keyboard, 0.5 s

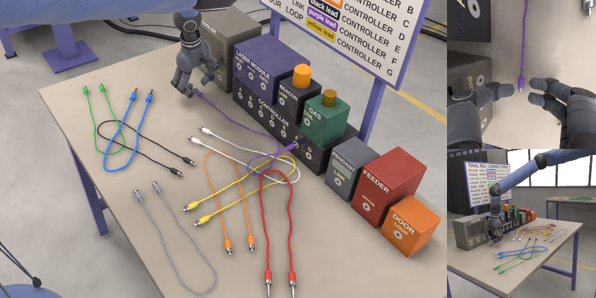R -78 833 1120, 7 98 17, -78 16 -61, 24, tips 0 -24 159, 15 23 161, -15 23 160. Base. Camera 874, 0 70 71, 100 0 0

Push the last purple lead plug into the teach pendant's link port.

> a1 f7 w1
